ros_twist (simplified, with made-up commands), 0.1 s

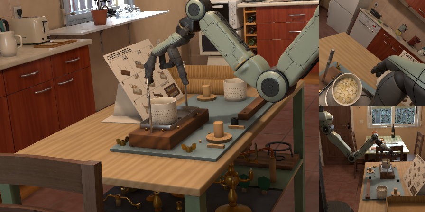R 699 -118 203, 0 0 -100, 99 -11 0, 114, tips 19 -10 148, 31 123 150, 9 123 150, -14 49 80. Base. Camera 87 1520 574, 36 -90 -25, -93 -35 -8

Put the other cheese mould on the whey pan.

twist: {linear: {x: -0.029, y: -0.226, z: 0.084}, angular: {x: 0.00, y: 0.00, z: 0.00}}
gripper: {position: 0.113}
thumb: {thumb_x: 0.000, thumb_y: 0.000, thumb_z: 0.000}
index: {index_x: 0.000, index_y: 0.000, index_z: 0.000}
middle: {middle_x: 0.000, middle_y: 0.000, middle_z: 0.000}
ring: {ring_x: 0.000, ring_y: 0.000, ring_z: 0.000}
cmd_vel: {linear: {x: 0.000, y: 0.000}, angular: {z: 0.00}}
